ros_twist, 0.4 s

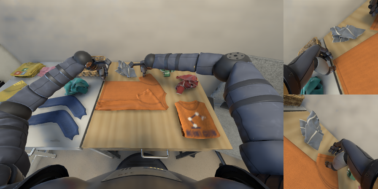R 687 -10 859, 13 2 -99, 98 18 13, 35, tips 15 22 124, 21 72 126, 4 72 126, -12 73 121, -27 75 109. L 621 246 882, 0 0 -100, -100 1 0, 27, tips 15 -26 125, 21 -68 125, 4 -68 125, -12 -69 122, -28 -71 109. Base. Head 0 52. Camera 123 0 1327, 62 0 -79, 0 -100 0

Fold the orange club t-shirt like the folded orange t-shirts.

right_twist: {linear: {x: 0.014, y: -0.029, z: -0.030}, angular: {x: -0.05, y: 0.13, z: 0.24}}
right_gripper: {position: 0.020}
right_thumb: {thumb_x: 0.001, thumb_y: 0.025, thumb_z: -0.005}
right_index: {index_x: 0.000, index_y: -0.015, index_z: -0.003}
right_middle: {middle_x: 0.000, middle_y: -0.007, middle_z: -0.002}
right_ring: {ring_x: 0.000, ring_y: -0.003, ring_z: 0.000}
right_little: {little_x: 0.000, little_y: 0.000, little_z: 0.000}
left_twist: {linear: {x: 0.012, y: 0.000, z: -0.056}, angular: {x: 0.00, y: 0.00, z: 0.00}}
left_gripper: {position: 0.030}
left_thumb: {thumb_x: 0.000, thumb_y: 0.000, thumb_z: 0.000}
left_index: {index_x: 0.000, index_y: -0.003, index_z: 0.000}
left_middle: {middle_x: 0.000, middle_y: 0.000, middle_z: 0.000}
left_ring: {ring_x: 0.000, ring_y: 0.000, ring_z: 0.000}
left_little: {little_x: 0.000, little_y: 0.000, little_z: 0.000}
cmd_vel: {linear: {x: 0.000, y: 0.000}, angular: {z: 0.000}}
head: {pan: 0.00, tilt: 0.00}
